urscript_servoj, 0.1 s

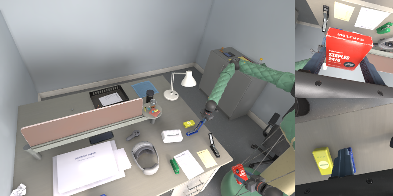R joints 74 57 -103 113 70 -70 32, 647 -285 116, 1 0 -100, -49 87 0, 0. L joints 69 83 -99 133 102 -15 -40, 549 260 267, 37 -76 -53, 90 43 0, 70. Torso joints 794. Base. Camera 1188 807 1345, -1 -74 -68, -100 -5 7
servoj([1.2979, 0.9914, -1.7919, 1.9796, 1.2272, -1.2231, 0.5503]) # right
rq_move(255) # right
servoj([1.2093, 1.4466, -1.7314, 2.3149, 1.7742, -0.2654, -0.6897]) # left
rq_move(93) # left
set_torso([0.794])
set_base([0.000, 0.000, 0.0000])

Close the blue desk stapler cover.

servoj([1.3184, 0.9269, -1.7824, 1.9096, 1.2655, -1.2346, 0.5356]) # right
servoj([1.2088, 1.4465, -1.7315, 2.3146, 1.7747, -0.2648, -0.6909]) # left
rq_move(105) # left
set_base([0.000, 0.000, 0.0002])
